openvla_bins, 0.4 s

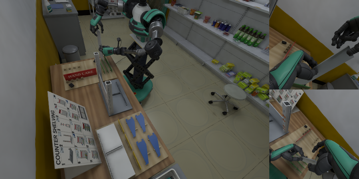R -295 -468 1029, 5 53 85, -80 53 -28, 22, tips 15 20 124, 21 74 125, 6 40 63, -12 74 122, -27 83 109. L -300 -386 1119, -65 -49 58, 76 -45 47, 0, tips 14 -38 124, 24 -51 126, 6 -53 125, -10 -42 56, -22 -42 51. Base. Camera 1582, 9 -66 -75

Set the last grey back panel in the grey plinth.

119 100 109 128 128 128 60 128 128 128 128 128 128 128 128 128 128 128 128 128 128 128 128 128 128 128 128 128 0 128 128 128 128 128 128 128 128 128 128 128 128 128 128 128 128 128 128
